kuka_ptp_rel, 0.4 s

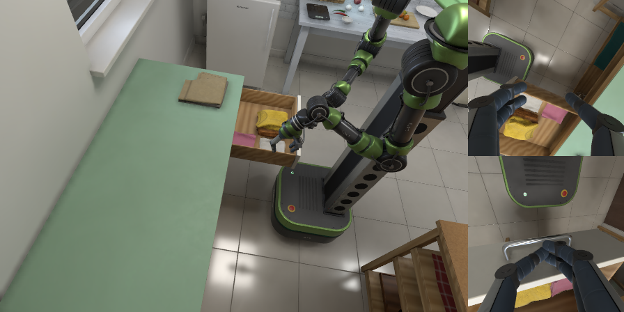R joints -62 -39 115 -24 -92 -24, 194 -131 101, 24 26 -94, -9 97 24, 0, tips 0 -4 145, 12 3 146, -12 4 146. L joints -9 -22 138 -18 -81 -154, 365 208 295, 0 0 -100, 94 34 0, 60, tips 0 39 146, 12 -38 147, -12 -38 147. Torso joints 657. Base. Camera 557 922 1190, 0 -58 -82, -99 -14 9

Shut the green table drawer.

R: PTP_REL {A1 -0.02, A2 0.34, A3 -0.83, A4 0.01, A5 0.44, A6 0.22}
L: GRIP(60.1)
